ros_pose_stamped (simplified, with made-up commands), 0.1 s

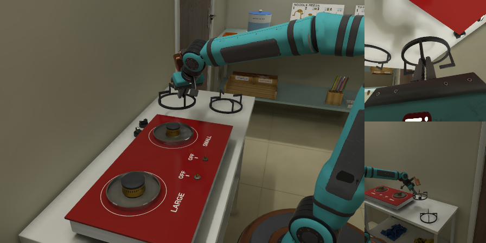R 550 -317 141, 31 -46 -83, 83 56 0, 6. Camera 381 733 593, 14 -87 -47, -99 -16 0
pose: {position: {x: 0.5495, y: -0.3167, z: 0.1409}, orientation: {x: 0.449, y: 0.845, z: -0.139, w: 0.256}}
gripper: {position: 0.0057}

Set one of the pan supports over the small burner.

pose: {position: {x: 0.5416, y: -0.2496, z: 0.1599}, orientation: {x: 0.444, y: 0.846, z: -0.134, w: 0.261}}
gripper: {position: 0.0000}
